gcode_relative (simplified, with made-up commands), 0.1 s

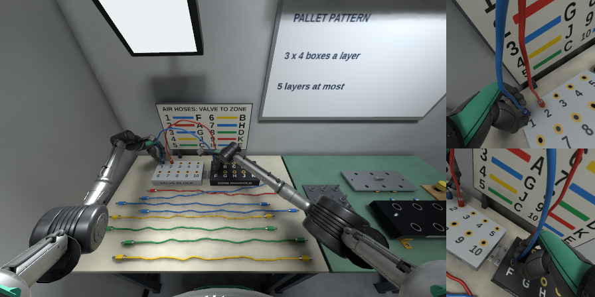R 575 35 78, -1 19 -98, 100 8 0, 5, tips 16 34 124, 23 53 125, 6 56 125, -10 41 61, -21 40 55. L 633 318 89, -4 -19 -98, -100 8 3, 19, tips 15 -30 124, 24 -64 125, 6 -64 125, -10 -40 66, -21 -39 59. Base. Head 0 40. Camera 87 0 617, 76 0 -65, 0 -100 0

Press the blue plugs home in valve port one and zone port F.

T1 G91 G1 X0.4 Y0.3 Z4.7 A0.0 B0.0 C0.0 S0.0
